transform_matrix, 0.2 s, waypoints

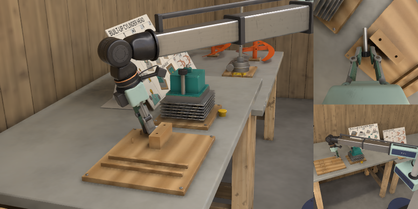R 621 650 29, -24 -25 -94, -73 69 0, 22. Base. Camera 209 1633 446, 34 -88 -32, -94 -35 -4
matrix: -0.646 -0.725 -0.239 0.621 -0.680 0.688 -0.254 0.650 0.348 -0.001 -0.937 0.029; gripper: 0.022
base: 0.000 0.000 0.000

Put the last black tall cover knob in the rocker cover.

matrix: -0.646 -0.725 -0.239 0.621 -0.680 0.688 -0.253 0.649 0.348 -0.001 -0.937 0.064; gripper: 0.000
